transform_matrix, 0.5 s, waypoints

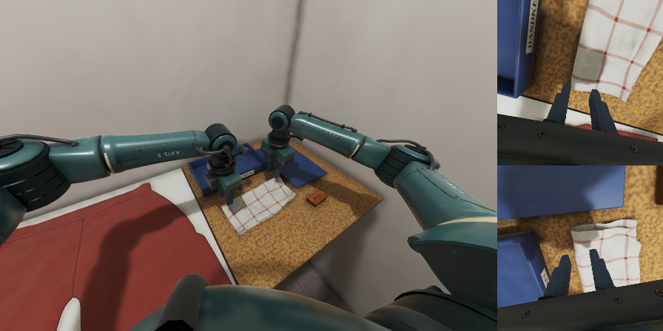R 514 -243 864, 2 1 -100, -94 -34 -2, 28. L 447 -55 866, 3 1 -100, -94 -34 -4, 28. Base. Head -17 40. Camera 111 -24 1271, 73 -22 -64, -29 -96 0
right matrix: 0.337 -0.941 0.022 0.514 -0.941 -0.337 0.010 -0.243 -0.002 -0.024 -1.000 0.864; gripper: 0.028
left matrix: 0.337 -0.941 0.033 0.447 -0.941 -0.337 0.014 -0.055 -0.002 -0.036 -0.999 0.866; gripper: 0.028
base: 0.000 0.000 0.000
head: -0.297 0.698

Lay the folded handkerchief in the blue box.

right matrix: 0.337 -0.941 -0.004 0.520 -0.941 -0.337 0.001 -0.241 -0.002 0.004 -1.000 0.864
left matrix: 0.336 -0.942 0.008 0.454 -0.942 -0.336 0.006 -0.052 -0.003 -0.010 -1.000 0.865
head: -0.299 0.699
